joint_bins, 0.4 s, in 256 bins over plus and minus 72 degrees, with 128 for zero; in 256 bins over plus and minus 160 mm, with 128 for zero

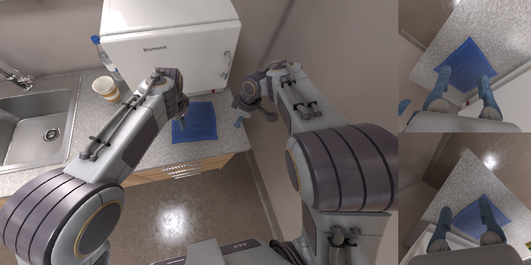R joints 143 -15 -22 90 -40 -51 -30, 439 -211 1046, -1 0 -100, -81 59 1, 50. L joints 137 -17 25 65 17 -69 -47, 460 15 1076, -1 1 -100, 88 48 0, 50. Torso joints 488. Base. Camera 217 -12 1507, 39 -8 -92, -20 -98 0

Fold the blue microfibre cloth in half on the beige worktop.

111 130 135 100 126 120 119 177 107 125 111 104 112 124 105 177 128 128 128 128
